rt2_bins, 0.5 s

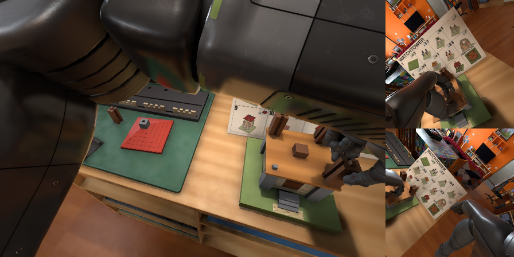R 429 -432 307, 0 0 -100, 98 22 0, 96, tips 15 -12 123, 21 106 124, 4 106 125, -13 107 122, -28 104 102. L 424 -207 157, 1 -2 -100, -99 12 -1, 24, tips 16 -26 124, 24 -65 126, 7 -65 126, -10 -39 58, -22 -42 51. Base. Camera 250 13 420, 65 16 -74, 17 -98 -6

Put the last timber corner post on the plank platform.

0 128 128 128 128 128 128 0 128 128 128 128 128 128 128 128 128 128 128 128 128 128 128 145 181 164 128 128 123 148 128 133 128 127 121 128 128 122 128 128 129 132 128 129 133 128 128 128
